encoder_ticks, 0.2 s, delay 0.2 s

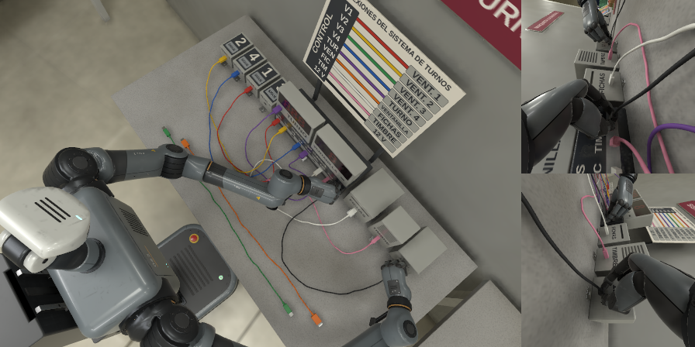R joints 36 66 -65 47 2 47 21, 665 -476 864, 70 -2 -71, 27 93 24, 0, tips 14 33 123, 24 54 124, 6 45 63, -14 43 56. L joints 44 5 -58 63 -8 -25 6, 673 -158 865, 73 2 -68, -25 94 -25, 0, tips 14 -35 123, 24 -55 125, 6 -45 63, -14 -43 56. Torso joints 663. Base. Camera 289 -246 1982, 18 24 -95, 80 -60 0
2457,2801,1307,2588,2067,2586,2290,0,14,33,123,24,54,124,6,45,63,-14,43,56,2544,2108,1383,2766,1954,1762,2113,0,14,-35,123,24,-55,125,6,-45,63,-14,-43,56,663,0,0,2048

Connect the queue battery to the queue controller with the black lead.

2489,2766,1284,2521,2065,2617,2295,0,19,52,116,23,37,116,6,45,63,-13,42,56,2567,2108,1374,2734,1988,1788,2102,0,20,-55,116,23,-38,117,6,-45,63,-13,-42,57,662,0,0,2049
